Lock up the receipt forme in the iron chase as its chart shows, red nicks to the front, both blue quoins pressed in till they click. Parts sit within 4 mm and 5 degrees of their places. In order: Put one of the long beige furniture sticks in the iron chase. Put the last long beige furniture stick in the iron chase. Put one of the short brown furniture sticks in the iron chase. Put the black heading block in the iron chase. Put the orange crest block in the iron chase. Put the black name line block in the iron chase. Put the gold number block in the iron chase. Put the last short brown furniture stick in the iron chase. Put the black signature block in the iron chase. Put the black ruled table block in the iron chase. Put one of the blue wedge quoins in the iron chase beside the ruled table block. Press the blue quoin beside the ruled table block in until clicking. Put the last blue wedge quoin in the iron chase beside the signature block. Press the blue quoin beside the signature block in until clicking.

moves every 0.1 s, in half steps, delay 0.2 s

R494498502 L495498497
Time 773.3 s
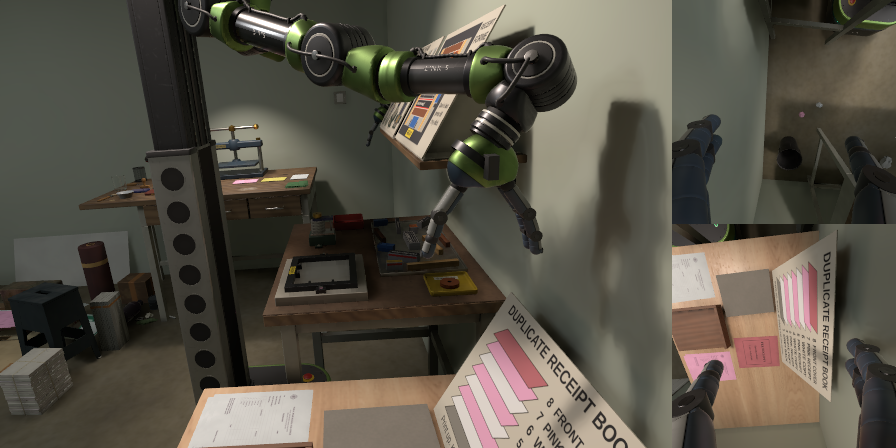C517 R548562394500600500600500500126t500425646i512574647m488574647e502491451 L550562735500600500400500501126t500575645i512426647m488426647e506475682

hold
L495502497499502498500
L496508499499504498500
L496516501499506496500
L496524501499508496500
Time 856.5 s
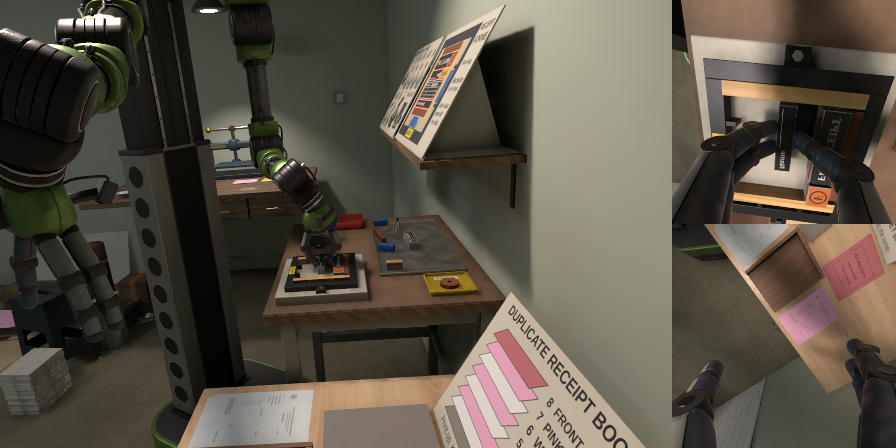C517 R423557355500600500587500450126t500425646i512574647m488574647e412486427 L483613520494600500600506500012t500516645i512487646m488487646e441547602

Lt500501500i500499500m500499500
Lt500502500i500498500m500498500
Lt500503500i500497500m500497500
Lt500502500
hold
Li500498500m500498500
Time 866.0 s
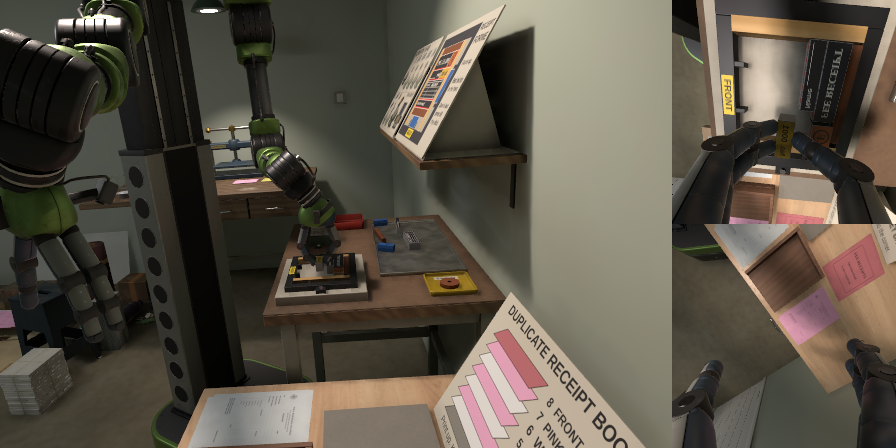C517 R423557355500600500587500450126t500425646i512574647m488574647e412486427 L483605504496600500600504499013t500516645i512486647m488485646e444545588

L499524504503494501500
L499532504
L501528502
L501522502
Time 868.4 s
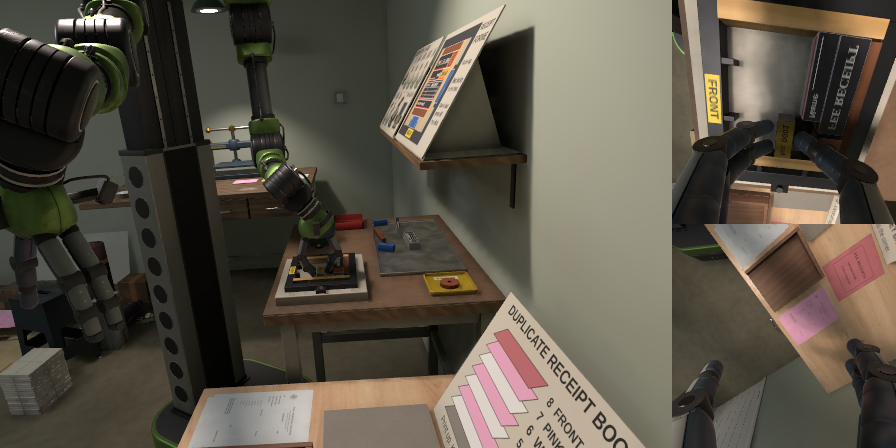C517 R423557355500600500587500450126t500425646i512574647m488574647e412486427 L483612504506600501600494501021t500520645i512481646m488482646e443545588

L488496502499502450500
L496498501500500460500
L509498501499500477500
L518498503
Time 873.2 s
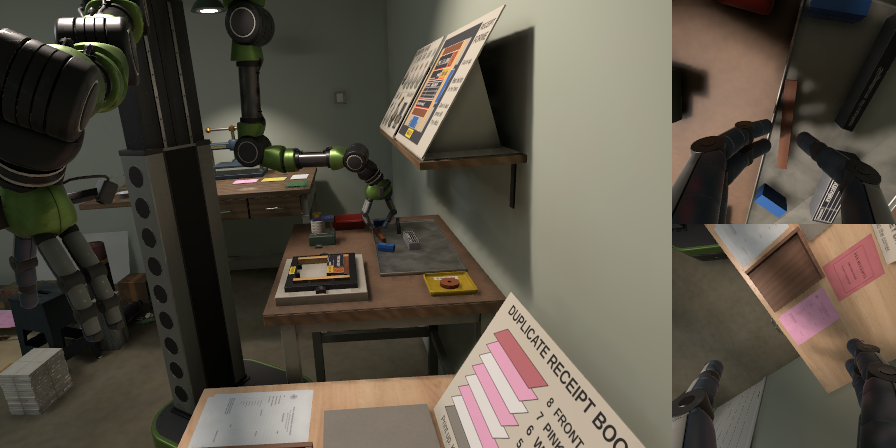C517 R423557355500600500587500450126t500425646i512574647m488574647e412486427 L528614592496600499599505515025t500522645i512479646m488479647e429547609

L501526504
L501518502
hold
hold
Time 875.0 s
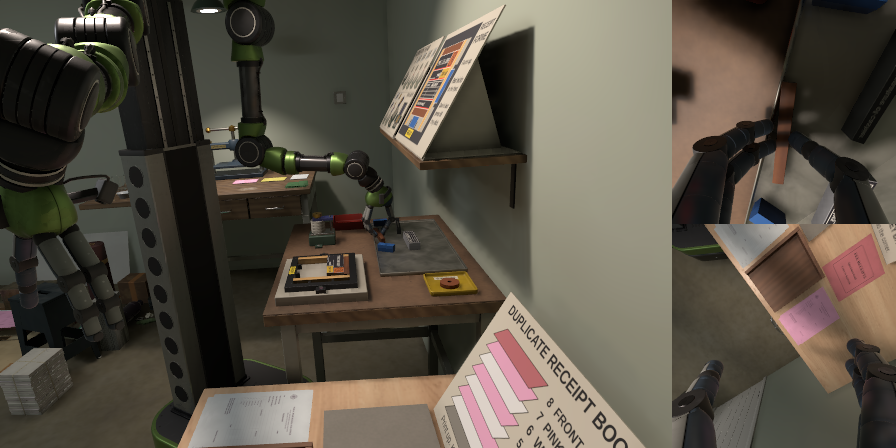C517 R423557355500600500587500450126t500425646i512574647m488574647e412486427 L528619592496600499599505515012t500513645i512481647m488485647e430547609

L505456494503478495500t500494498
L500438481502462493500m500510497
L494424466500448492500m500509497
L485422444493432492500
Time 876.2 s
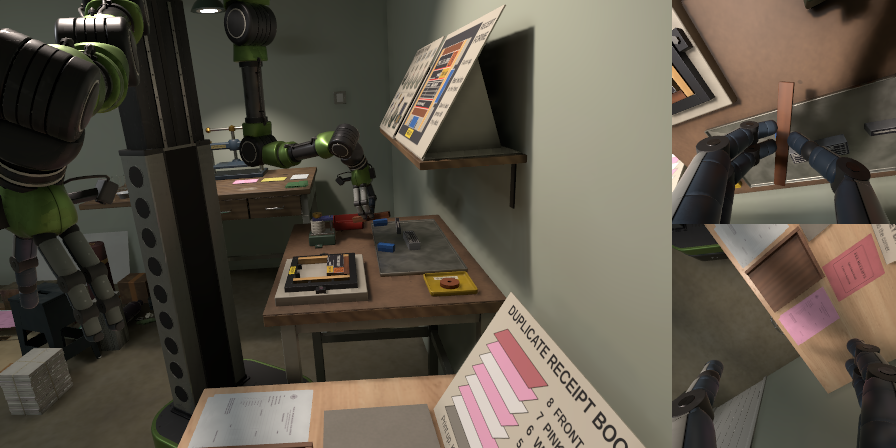C517 R423557355500600500587500450126t500425646i512574647m488574647e412486427 L517595563518597481532513594009t500512644i512485645m488486646e433547611

L425516427459420509500
L423516428458422513500
L420516426460422519500
L420514426465422523500
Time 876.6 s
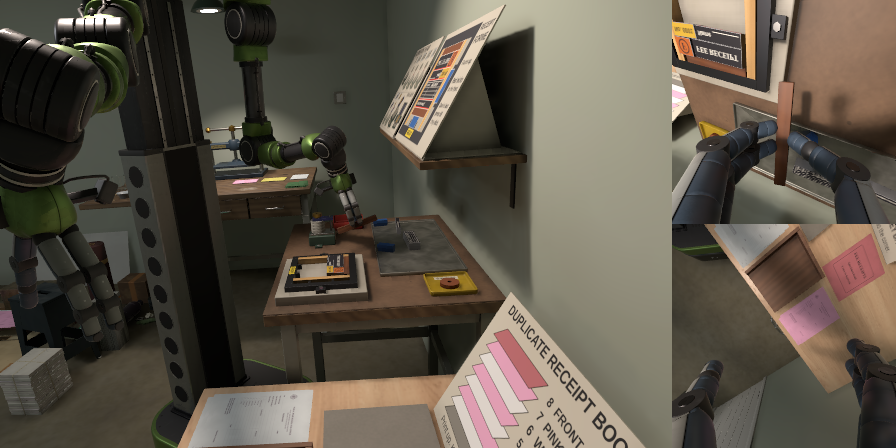C517 R423557355500600500587500450126t500425646i512574647m488574647e412486427 L504597549530590469484537592009t500512644i512485645m488486646e432547614

L420512425471422528500
L421506422479422534500
L423502421485420538500
L425500421497420543500
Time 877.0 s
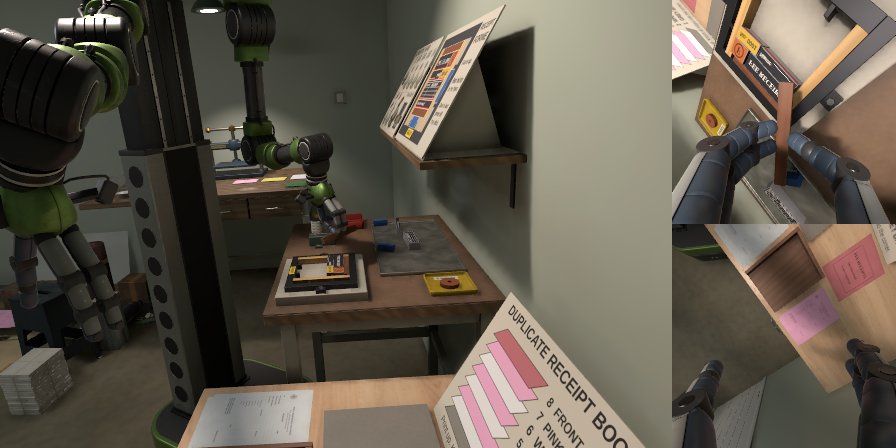C517 R423557355500600500587500450126t500425646i512574647m488574647e412486427 L491599536535588467440548564009t500512644i512485645m488486646e434547614

L429502420506422544500
L442512428517430547500
L457524438523440545500
L476534457523456539500
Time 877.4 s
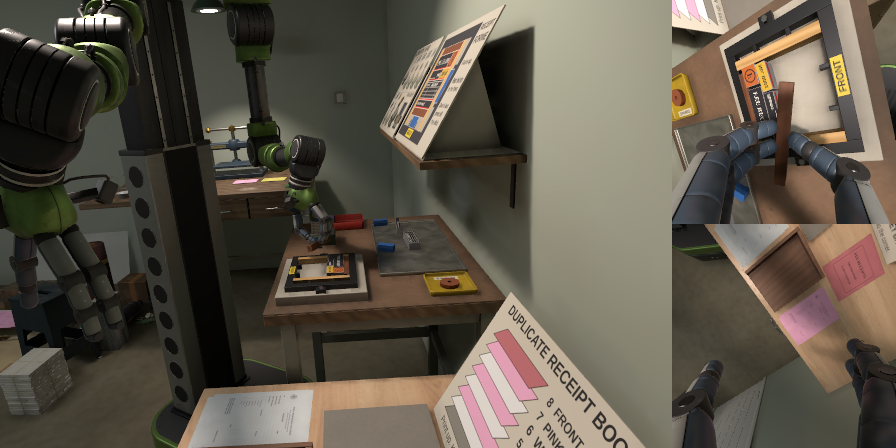C517 R423557355500600500587500450126t500425646i512574647m488574647e412486427 L478600522526595482408530525009t500512644i512485645m488486646e441547602

L490534474518472530500
L497524490510486518500
hold
L499502503499498503500
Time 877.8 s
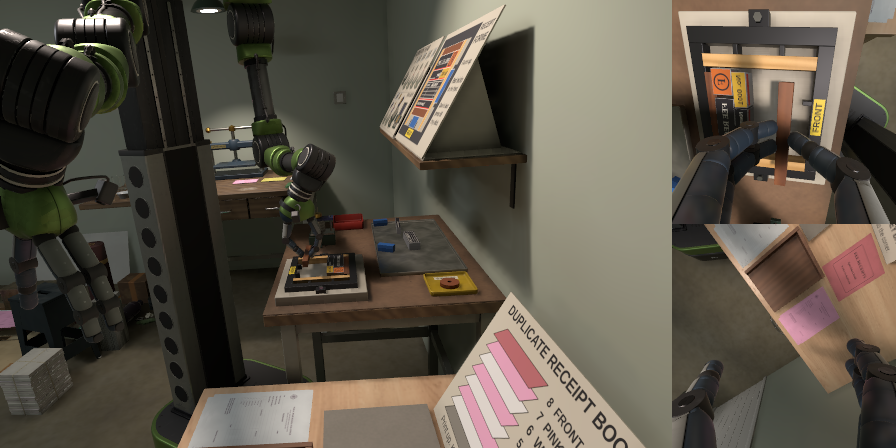C517 R423557354500600500587500450126t500425646i512574647m488574647e412486427 L474606515507600500400507502009t500512644i512485645m488486646e447545591

hold
hold
L499500498497504499500
L499502498495506497500
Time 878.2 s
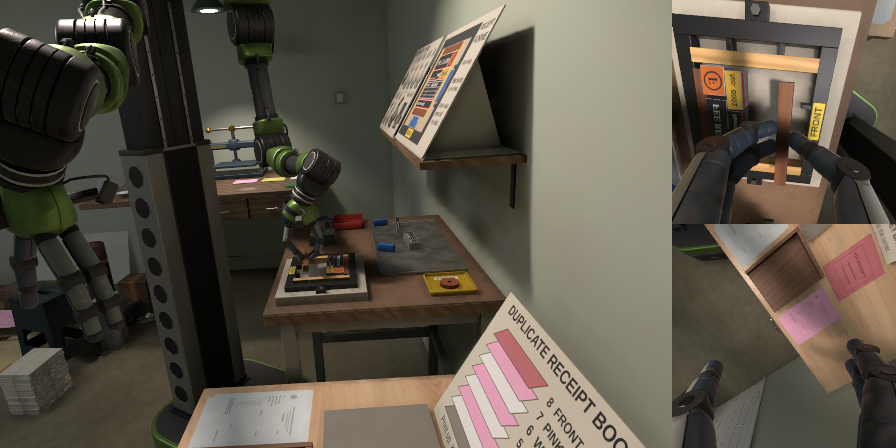C517 R423557355500600500587500450126t500425646i512574647m488574647e412486427 L473607515505600501400505501009t500512644i512485645m488486646e448545591

L499514498t500494498m500509496
L498526501
L499532503
L501530502
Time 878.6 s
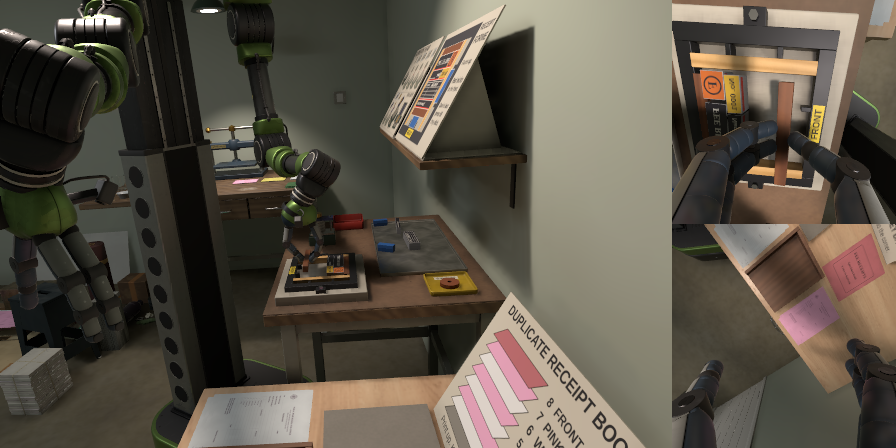C517 R423557355500600500587500450126t500425646i512574647m488574647e412486427 L474608514506600498400506503009t500512644i512485645m488487646e447545591

L501524502
L501516502
L499508503
hold
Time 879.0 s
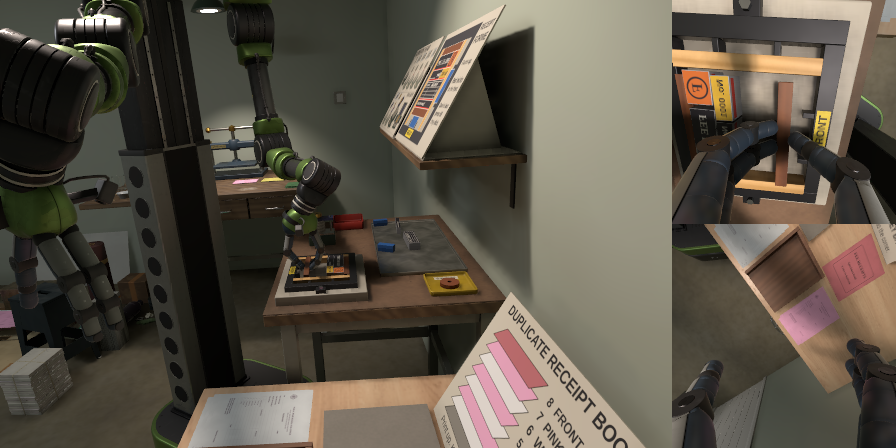C517 R423557355500600500587500450126t500425646i512574647m488574647e412486427 L474613514506600498400506503009t500513645i512485645m488487646e448545590

hold
Lt500497499i500502500m500504499
Lt500501500i500501500m500501500
Lt500502500i500498500m500499500
L499498504m500499500
L499494504
L499488503
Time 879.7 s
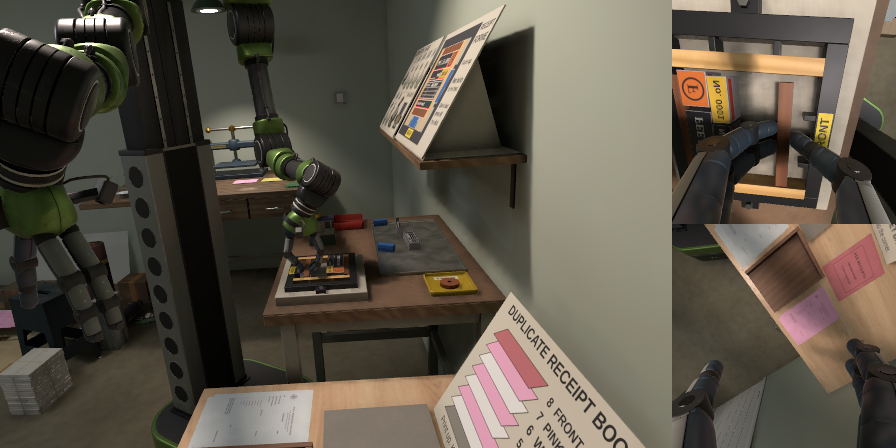C517 R423557355500600500587500450126t500425646i512574647m488574647e412486427 L474614514506600498400506503012t500515645i512485645m488486646e448545590

L499480503i500501500
L499470503i500502500
L499470503t500502500m500499500
L499478503i500500501
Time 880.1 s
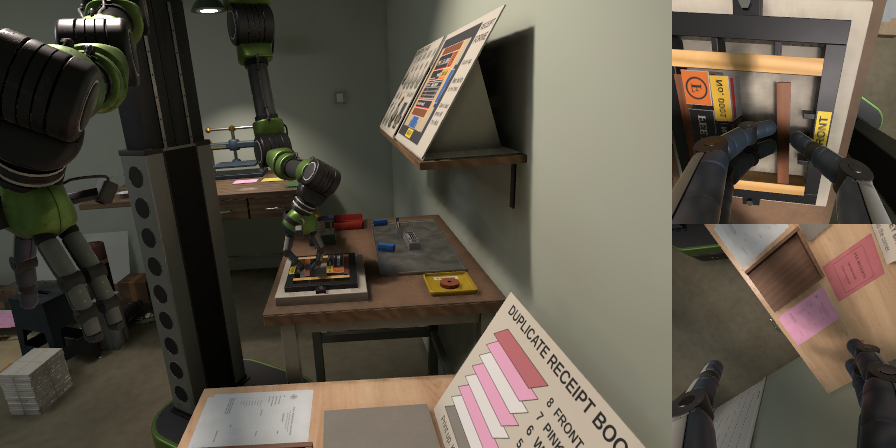C517 R423557355500600500587500450126t500425646i512574647m488574647e412486427 L474612514506600498400506503013t500515645i512484645m488486646e448545591

Li500499501m500498500
Lt500502501
hold
Li500499500
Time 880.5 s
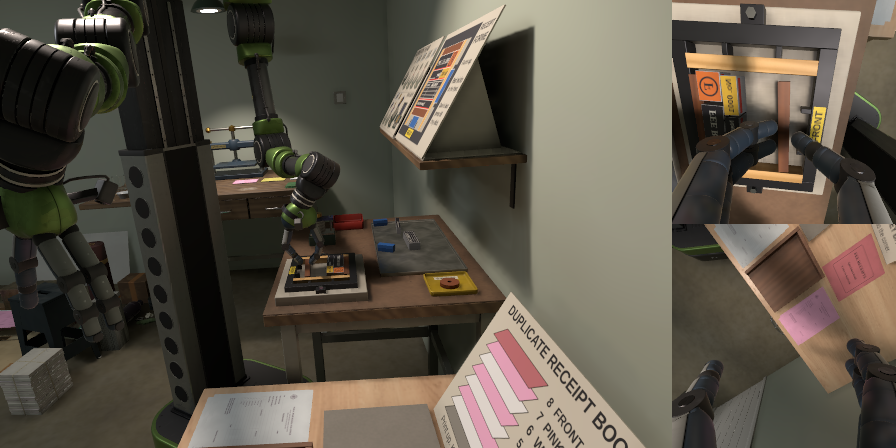C517 R423557355500600500587500450126t500425646i512574647m488574647e412486427 L473608514506600498400506503016t500517645i512484646m488484646e447545591

L501492504500494500500t500504500i500495500m500495500
L504478507497482499500
L515466521494464500500
L528462537492448500500
L546468561492432502500t500501500
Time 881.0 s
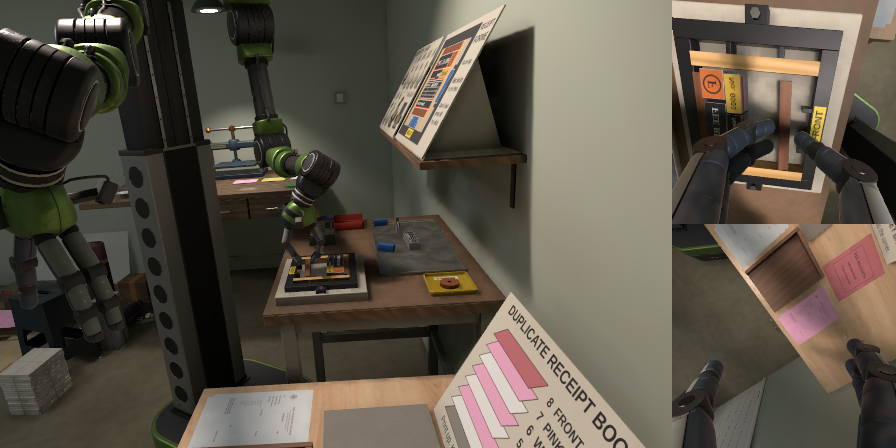C517 R423557355500600500587500450126t500425646i512574647m488574647e412486427 L474606514506600498400506497023t500521646i512480646m488480646e446546593

L564476585494418502500
L577484604495408504500
L583492612495404504500
L587496617495402504500
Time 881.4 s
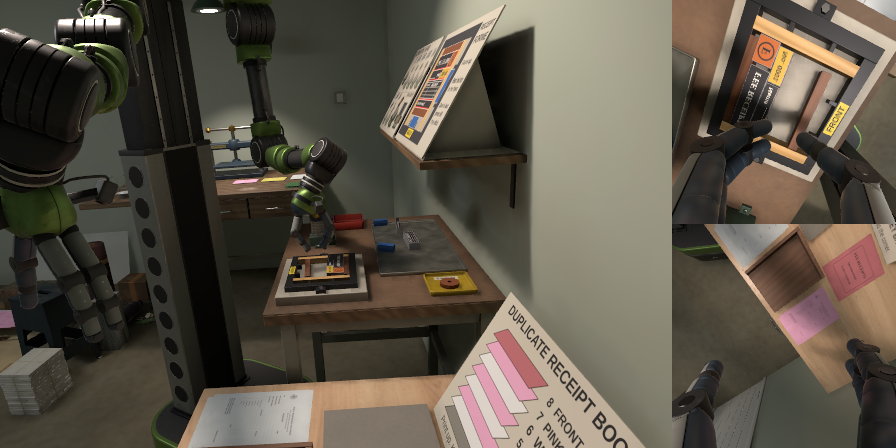C517 R423557355500600500587500450126t500425646i512574647m488574647e412486427 L483601525506600497411504455025t500522646i512479646m488479646e440547605

L590500619497402503500
L590500621499402503500
L590502621499404503500
L589504623499404503500
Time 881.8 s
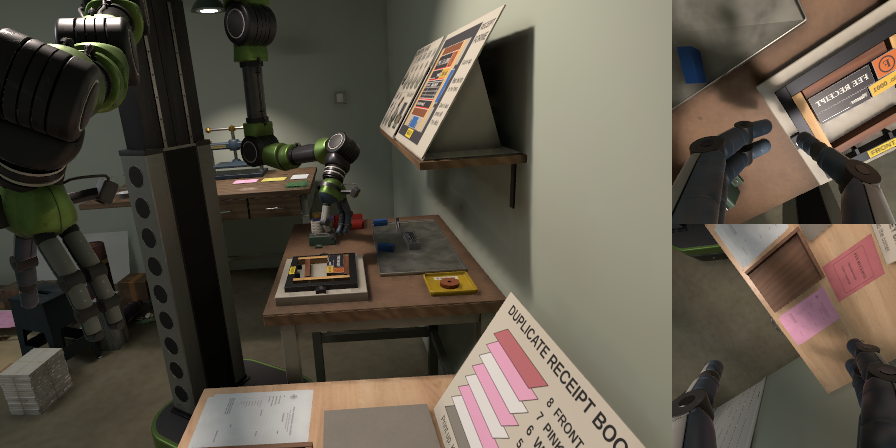C517 R423557355500600500587500450126t500425646i512574647m488574647e412486427 L499600546504600497452499412026t500522646i512479646m488479646e432547611

L587506624499404503500
L587508624498404501500
L586510626500404500500
L586512626500402500500
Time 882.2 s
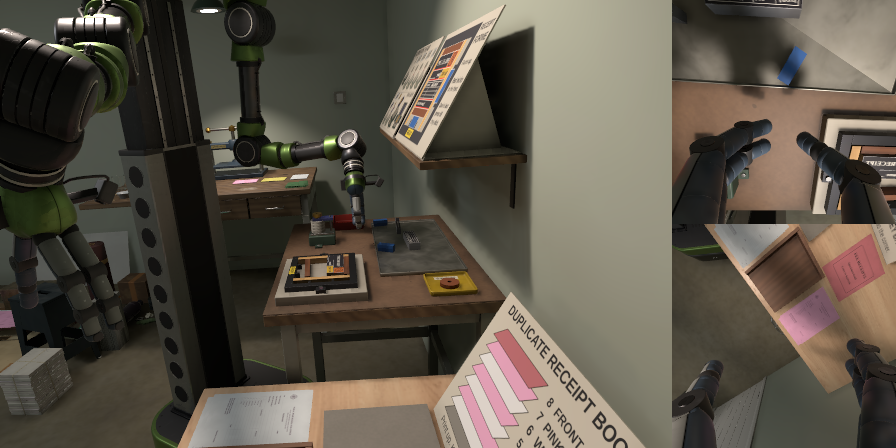C517 R423557355500600500587500450126t500425646i512574647m488574647e412486427 L514601567503600497510497401026t500522646i512479646m488479646e428546609

L586514626501402502500
L584516622500402500500
L584520620500402500500
L575526611499408498500
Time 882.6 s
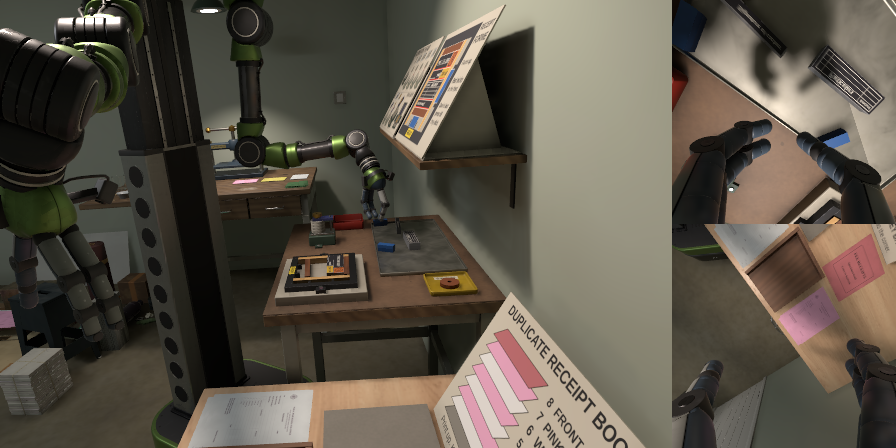C517 R423557355500600500587500450126t500425646i512574647m488574647e412486427 L530603589503600498565497424026t500522646i512479646m488479646e431547607

L563532595501414497500
L548538573501428497500
L533540551501444496500
L520532529501462496500
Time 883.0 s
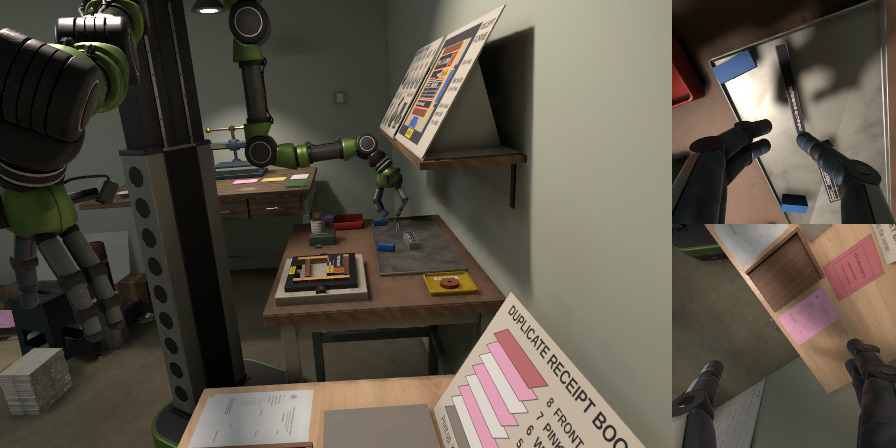C517 R423557355500600500587500450126t500425646i512574647m488574647e412485427 L542608607503600498595496470026t500522646i512479646m488479646e438547606

L509520514501480497500
hold
hold
hold
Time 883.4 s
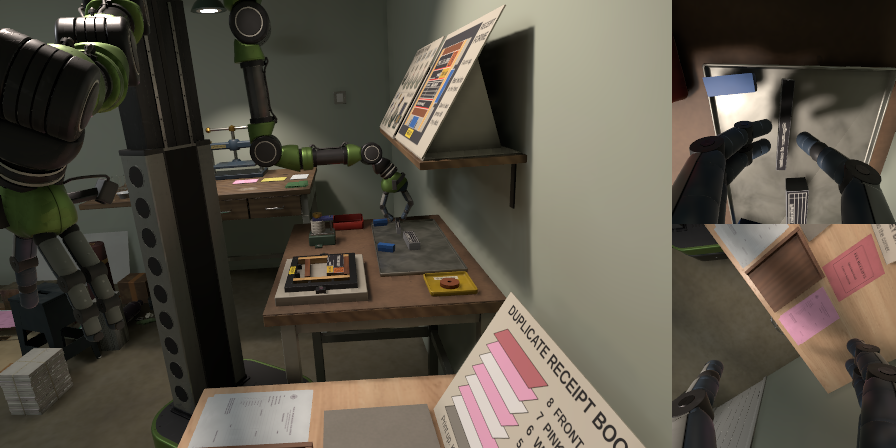C517 R423557355500600500587500450126t500425646i512574647m488574647e412486427 L546613612505600499600495492026t500522646i512479646m488479646e440547607

hold
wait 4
L499510503500500506500
L501520502500500513500
L501524502501500516500
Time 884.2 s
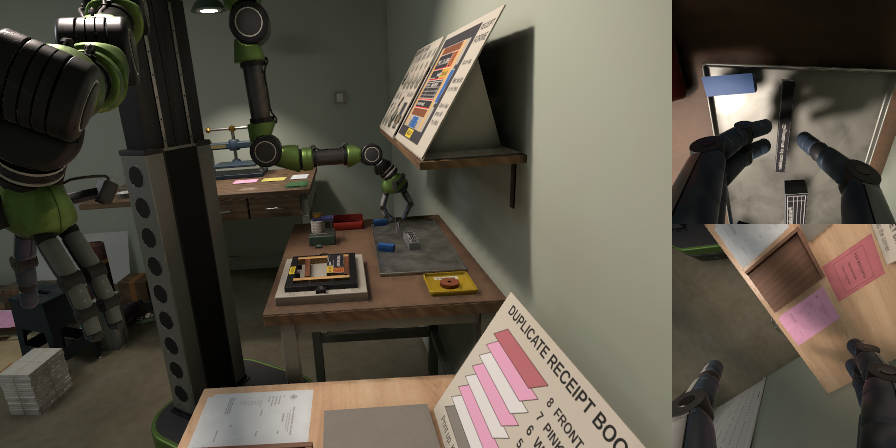C517 R423557355500600500587500450126t500425646i512574647m488574647e412486427 L546613612505600500600495492026t500522646i512479646m488479646e440547607

L501520502500500515500
L501512502501500510500
hold
L498500501
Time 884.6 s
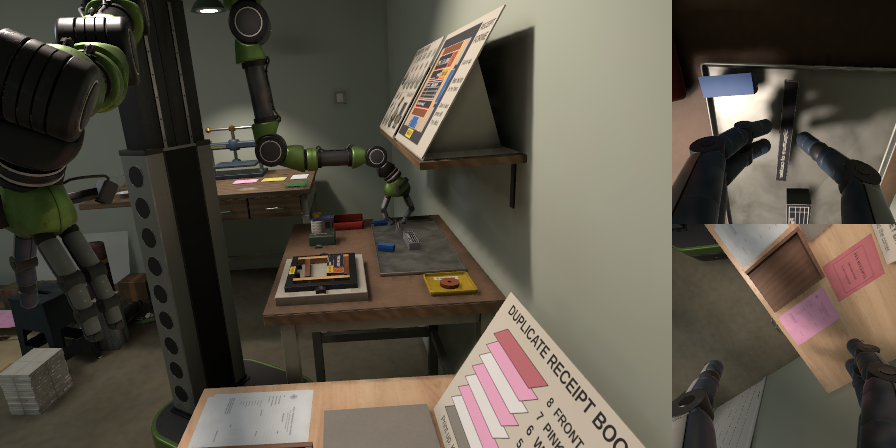C517 R423557355500600500587500450126t500425646i512574647m488574647e412485427 L546617612496600500600504492026t500522646i512479646m488479646e445547607

hold
hold
Lt500496500i500503500m500503500
Lt500495500i500504500m500504500
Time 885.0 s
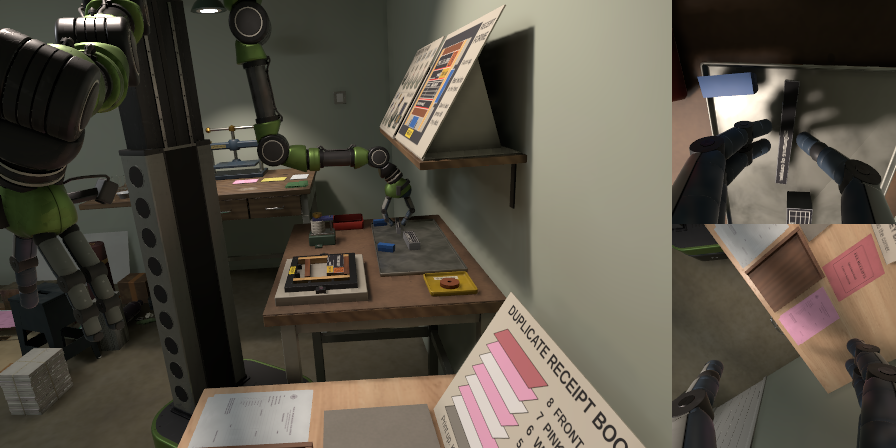C517 R423557355500600500587500450126t500425646i512574647m488574647e411486427 L545617612495600500600505492026t500522646i512479646m488479646e446547607

Lt500495500
Lt500495500i500504500m500504500
Lt500495500i500504500m500504500
Lt500499500i500504501
